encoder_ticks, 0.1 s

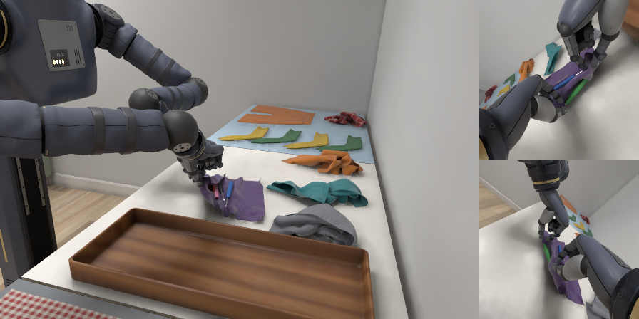R joints 62 40 -79 92 114 -48 -62, 495 -46 75, -1 27 -96, -4 96 27, 0, tips 16 41 123, 16 55 124, 7 45 63, -10 43 56, -22 42 51. L joints 52 24 -87 120 9 -107 99, 444 48 47, 14 3 -99, -96 -26 -14, 1, tips 15 -35 125, 16 -58 126, 7 -44 74, -10 -41 64, -22 -39 58. Torso joints 659. Base. Camera 781 -744 401, -25 91 -34, 96 28 4
2753,2507,1151,3089,3342,1498,1341,0,16,41,123,16,55,124,7,45,63,-10,43,56,-22,42,51,2637,2317,1055,3408,2146,835,3179,1,15,-35,125,16,-58,126,7,-44,74,-10,-41,64,-22,-39,58,659,0,0,2048

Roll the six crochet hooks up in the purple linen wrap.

2760,2506,1151,3099,3337,1498,1357,0,17,53,118,19,42,119,7,45,63,-10,43,56,-21,42,51,2636,2304,1056,3414,2145,816,3181,4,15,-33,125,15,-61,126,7,-44,74,-10,-41,66,-22,-39,60,659,0,0,2048
